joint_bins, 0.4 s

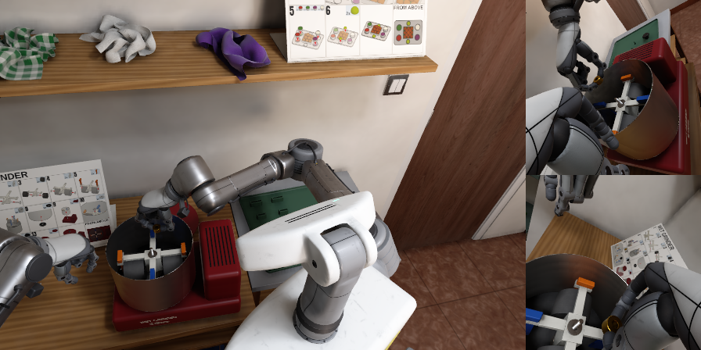R joints 66 46 -61 127 53 -76 54, 574 -20 1100, -1 -1 -100, 78 63 -1, 6, tips 17 37 122, 18 68 123, 7 49 67, -11 47 61. L joints 51 67 -35 125 97 -70 -20, 552 196 1128, 9 1 -100, -13 99 0, 10, tips 15 -32 134, 16 -70 136, 7 -46 80, -11 -43 71. Torso joints 806. Base. Camera -50 270 1915, 49 -55 -67, -69 -72 7

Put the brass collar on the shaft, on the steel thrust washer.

121 115 117 118 121 144 106 0 128 128 128 128 128 128 128 128 128 128 128 128 128 128 128 128 128 128 128 26 128 128 128 128 128 128 128 128 128 128 128 128 128 128 128 128
